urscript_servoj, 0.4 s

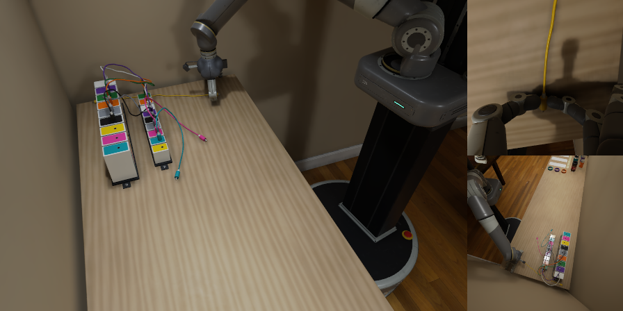R joints 54 62 -2 76 -14 52 48, 415 -528 3, -6 3 -100, -45 -89 0, 9, tips 0 -20 157, 30 123 158, 0 13 160, -30 125 157. Torso joints 834. Base. Camera 929 532 813, -35 -62 -70, -87 50 0
servoj([0.9443, 1.0852, -0.0327, 1.3274, -0.2455, 0.9140, 0.8399])
rq_move(240)
set_thumb([0.000, -0.020, 0.157])
set_index([0.030, 0.123, 0.158])
set_middle([0.000, 0.013, 0.160])
set_ring([-0.030, 0.125, 0.157])
set_torso([0.834])
set_base([0.000, 0.000, 0.0000])

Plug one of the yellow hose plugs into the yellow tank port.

servoj([0.9427, 1.0719, -0.0344, 1.3359, -0.2468, 0.9238, 0.8363])
rq_move(255)
set_thumb([0.000, 0.001, 0.144])
set_index([0.030, 0.113, 0.167])
set_middle([0.000, -0.020, 0.135])
set_ring([-0.030, 0.114, 0.165])
